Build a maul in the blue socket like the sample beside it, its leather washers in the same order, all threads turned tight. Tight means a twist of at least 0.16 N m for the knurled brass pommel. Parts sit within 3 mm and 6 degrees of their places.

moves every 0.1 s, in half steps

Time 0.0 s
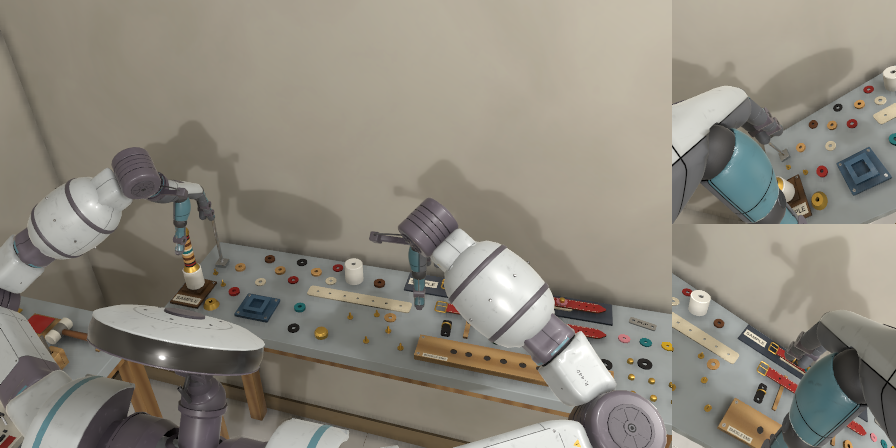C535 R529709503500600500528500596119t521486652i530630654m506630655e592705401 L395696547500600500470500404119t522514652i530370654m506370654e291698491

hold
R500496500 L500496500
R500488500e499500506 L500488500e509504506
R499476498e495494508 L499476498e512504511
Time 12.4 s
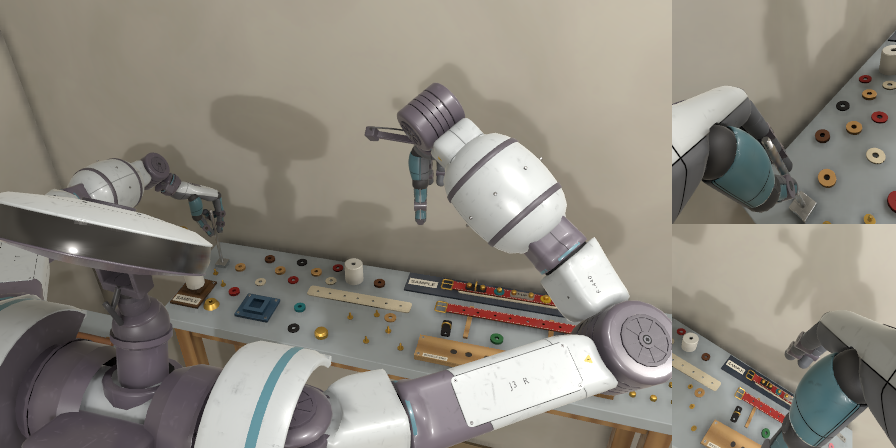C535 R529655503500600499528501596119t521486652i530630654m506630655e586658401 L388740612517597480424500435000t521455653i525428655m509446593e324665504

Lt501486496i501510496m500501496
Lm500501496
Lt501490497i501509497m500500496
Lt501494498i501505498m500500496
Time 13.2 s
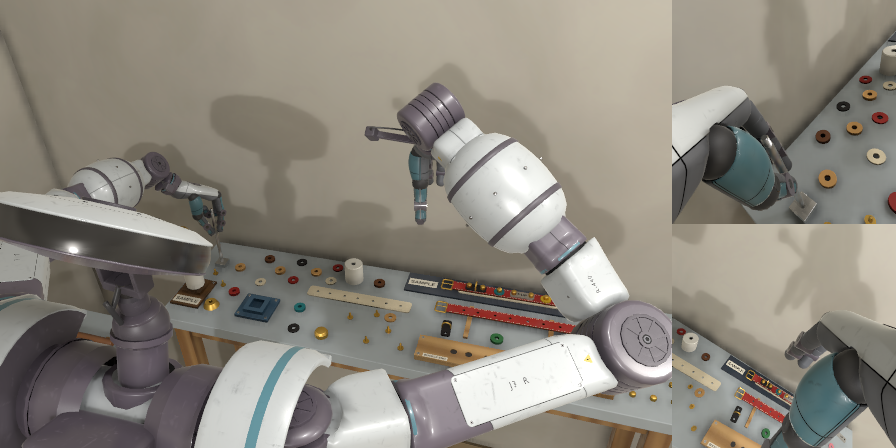C535 R529655503500600499528501596119t521486652i530630654m506630655e585658401 L388739612517597480424500435000t521453653i524427655m509446583e324664504

L500490500
Lt501495498i501506498
L499496498t501494498i501507498m500500499
Lt501492497i501509497m500499498
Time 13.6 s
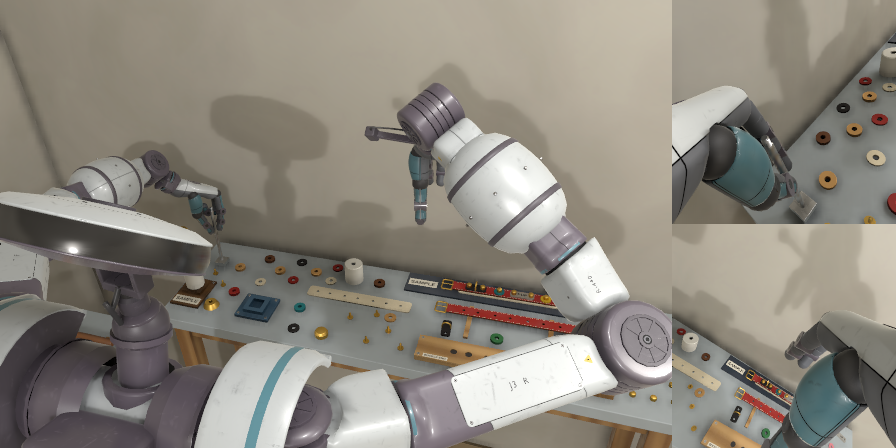C535 R529655503500600499528501596119t521486652i530630654m506630655e586658401 L388738612517597480424500435000t521454653i525428655m509445581e323664504

Lt501491497i501509497
L500498500t501489497i501511497
L502490499t502489497m500500499
L504480495i502511496
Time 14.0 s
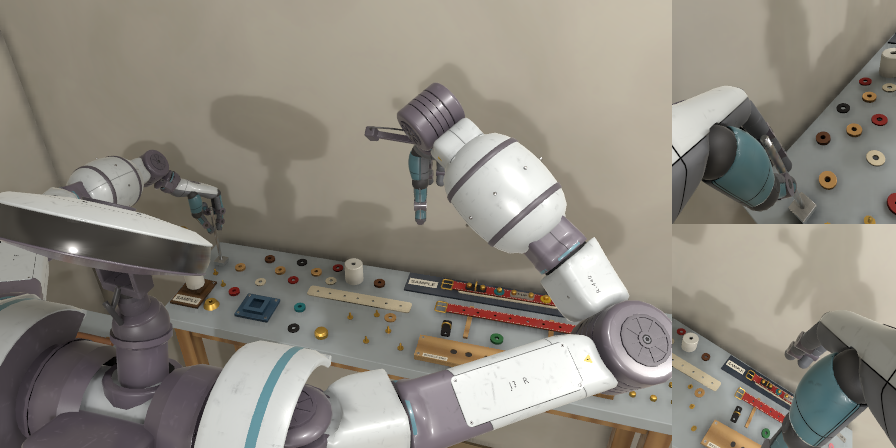C535 R529655503500600499528501596119t521486652i530630654m506630655e586658401 L388737612517597480424500435000t521453653i524428655m509444579e323664504

L514468481499500503500
L525464465497500507500
L542468447497500509500e472456490
L554480429495500510500e475452490
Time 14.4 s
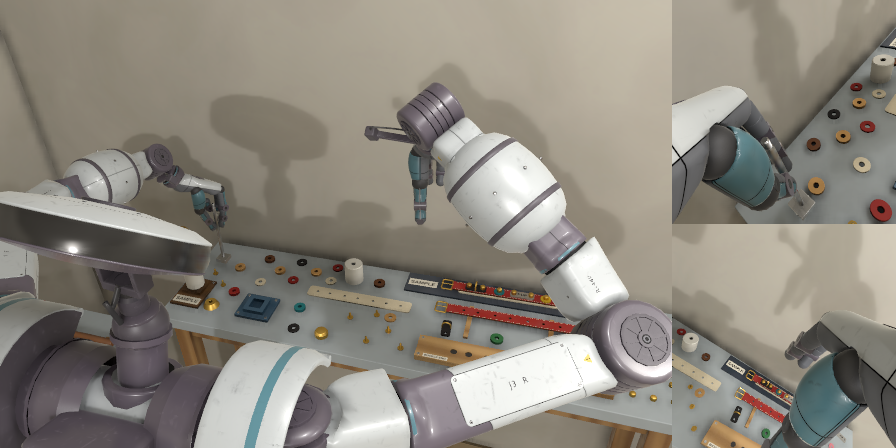C535 R529655503500600499528501596119t521486652i530630654m506630655e585658401 L393731606513597479424496435000t521453653i525428655m509444579e318657502

L565492416493500512500e476458489
L570496412493500512500e486460493
L569502411493500512500e495462496
L569496411493500512500e504458500
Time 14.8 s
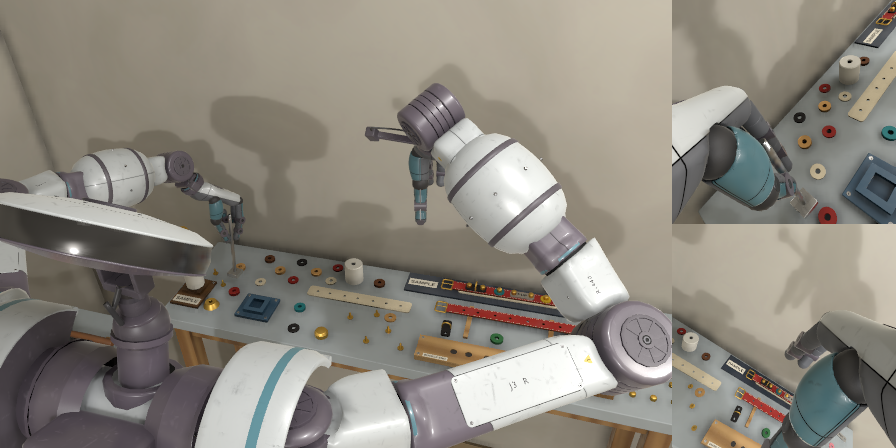C535 R529655503500600499528501596119t521486652i530630654m506630655e586658401 L407731588504597475425486435000t521453653i525428654m509444579e315648501

L570498410494500513500e511462502
L567500412494502513500e519466507
L560498423493502512500e524468508
L551498436494500509500e523470506
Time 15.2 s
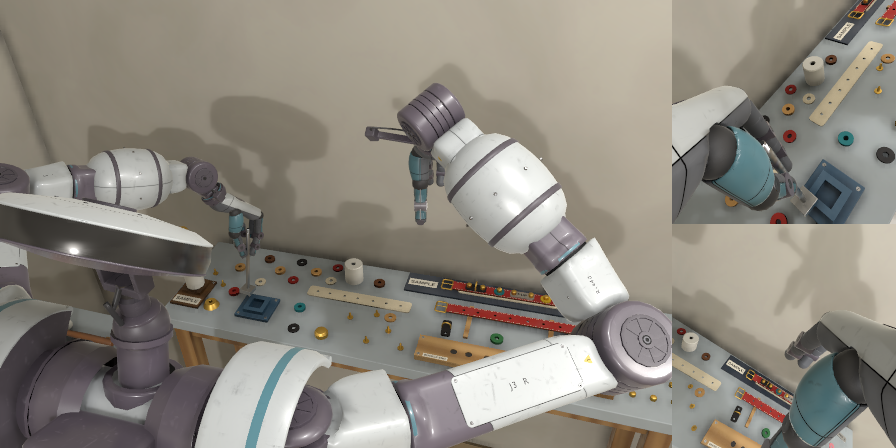C535 R529655503500600499528501596119t521486652i530630654m506630655e585658401 L421731569495596471426477436000t521453653i525429654m509444579e318641502

L536500456496500505500
L520500473498500504500t504489497
L510498486
hold
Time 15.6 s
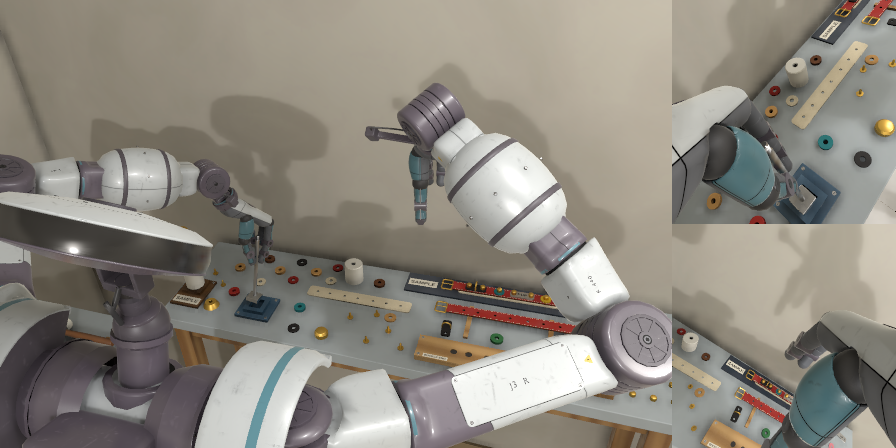C535 R529655503500600499528501596119t521486652i530630654m506630655e585658401 L426731563492595469427473437000t522453653i525429654m509444579e321638502

hold
hold
L499496506496500500500
L498496511491500501500
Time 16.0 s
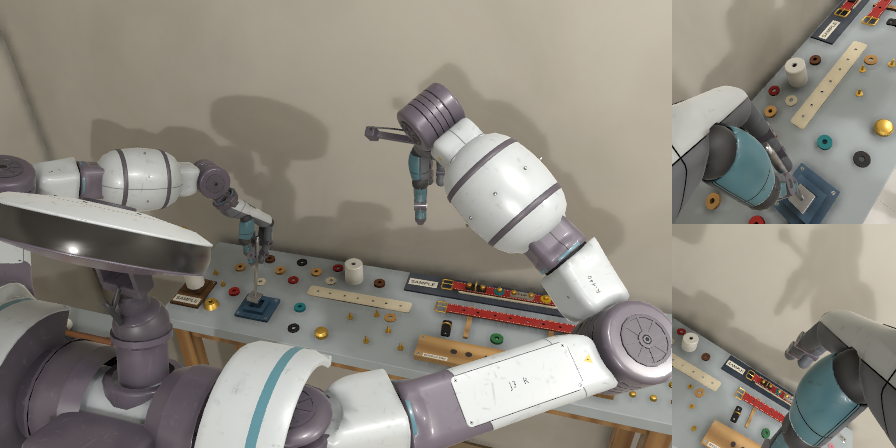C535 R529655503500600499528501596119t521486652i530630654m506630655e586658401 L426731563492594468427473437000t522454653i525429654m509444579e321638503

L499498513491500501500
L498498511491500501500
hold
hold
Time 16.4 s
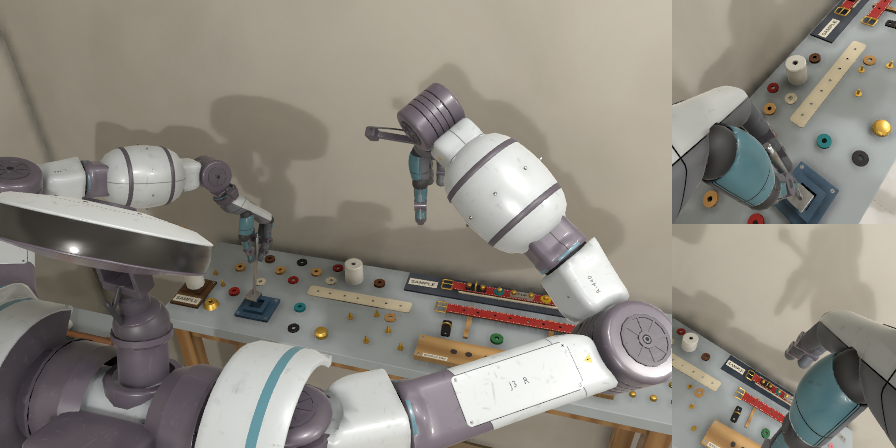C535 R529655503500600499528501596119t521486652i530630654m506630655e586658401 L426730565492592462428469439000t522454653i525429654m509444579e323640504

hold
L498502497500498500500
L497504495
L497508495500498500500
